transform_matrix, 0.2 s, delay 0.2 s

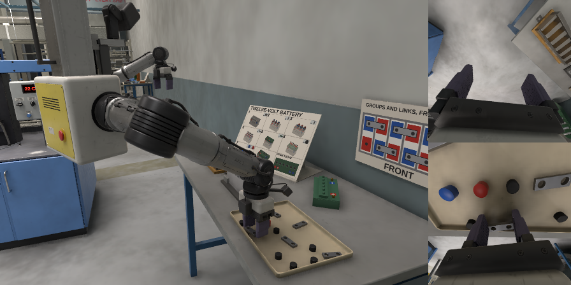R 189 -623 27, 0 0 -100, -28 -96 0, 46. L 548 232 368, 0 0 -100, 0 -100 0, 94. Base. Camera -394 -1016 477, 70 66 -27, 68 -74 -3
right matrix: 0.960 -0.280 0.001 0.189 -0.280 -0.960 -0.003 -0.623 0.002 0.003 -1.000 0.027; gripper: 0.046
left matrix: 1.000 0.000 0.000 0.548 0.000 -1.000 0.000 0.232 0.000 0.000 -1.000 0.368; gripper: 0.094
base: 0.000 0.000 0.000

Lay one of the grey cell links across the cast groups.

right matrix: 0.959 -0.284 0.002 0.199 -0.284 -0.959 -0.004 -0.616 0.003 0.003 -1.000 0.118; gripper: 0.038
